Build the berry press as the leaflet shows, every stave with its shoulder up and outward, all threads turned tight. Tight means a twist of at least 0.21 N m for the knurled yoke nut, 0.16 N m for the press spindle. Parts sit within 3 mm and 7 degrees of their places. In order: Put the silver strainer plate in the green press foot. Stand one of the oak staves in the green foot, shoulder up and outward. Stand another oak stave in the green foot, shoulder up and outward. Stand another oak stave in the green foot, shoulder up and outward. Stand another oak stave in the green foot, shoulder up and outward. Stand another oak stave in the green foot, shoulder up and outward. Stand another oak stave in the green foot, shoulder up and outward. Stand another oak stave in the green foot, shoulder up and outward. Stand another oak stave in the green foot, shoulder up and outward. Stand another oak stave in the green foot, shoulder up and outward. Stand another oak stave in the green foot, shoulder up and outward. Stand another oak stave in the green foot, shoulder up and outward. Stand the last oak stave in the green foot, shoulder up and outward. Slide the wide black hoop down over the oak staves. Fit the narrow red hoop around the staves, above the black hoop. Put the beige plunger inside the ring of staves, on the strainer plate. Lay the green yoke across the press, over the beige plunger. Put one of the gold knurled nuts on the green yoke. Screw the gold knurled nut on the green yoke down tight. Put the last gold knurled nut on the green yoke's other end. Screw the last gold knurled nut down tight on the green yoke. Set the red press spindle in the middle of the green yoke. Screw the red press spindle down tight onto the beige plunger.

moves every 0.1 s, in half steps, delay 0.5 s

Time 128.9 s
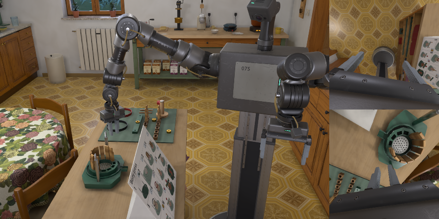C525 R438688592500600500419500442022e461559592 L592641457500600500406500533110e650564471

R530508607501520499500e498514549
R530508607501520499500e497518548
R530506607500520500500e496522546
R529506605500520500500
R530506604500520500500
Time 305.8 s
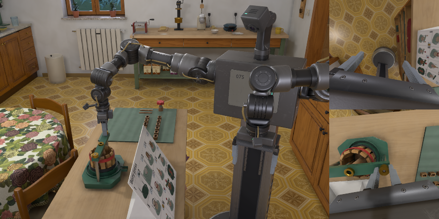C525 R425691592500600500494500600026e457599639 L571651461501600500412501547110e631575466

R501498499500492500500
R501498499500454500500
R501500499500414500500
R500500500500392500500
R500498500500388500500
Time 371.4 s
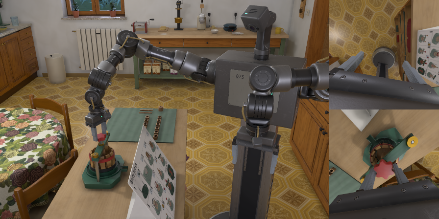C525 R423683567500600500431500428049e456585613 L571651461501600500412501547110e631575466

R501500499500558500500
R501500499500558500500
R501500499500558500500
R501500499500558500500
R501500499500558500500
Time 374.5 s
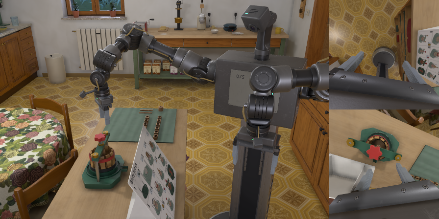C525 R430665580500600500453500588066e462578631 L571651461501600500412501547110e631575466

R521500545
R512500529
R506500516
R504500507
hold
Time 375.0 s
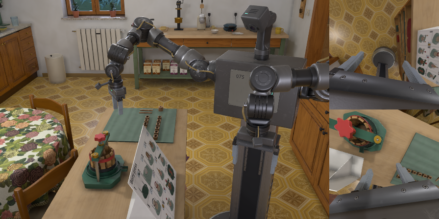C525 R443666606500600500453500588066e475574656 L571651461501600500412501547110e631575466

hold
hold
hold
hold
hold
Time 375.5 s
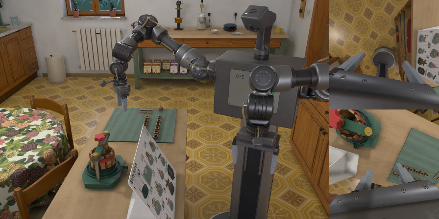C525 R445666612500600500453500588066e478573659 L571651461501600500412501547110e631575466

hold
hold
hold
hold
hold
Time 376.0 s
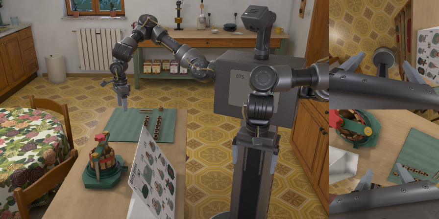C525 R445666612500600500453500588066e478573659 L571651461501600500412501547110e631575466

hold
hold
hold
hold
hold
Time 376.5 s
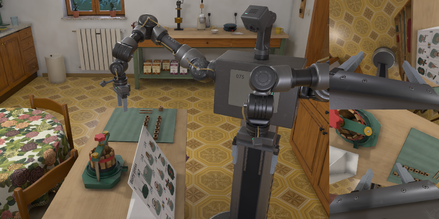C525 R445666612500600500453500588066e478573659 L571651461501600500412501547110e631575466

done
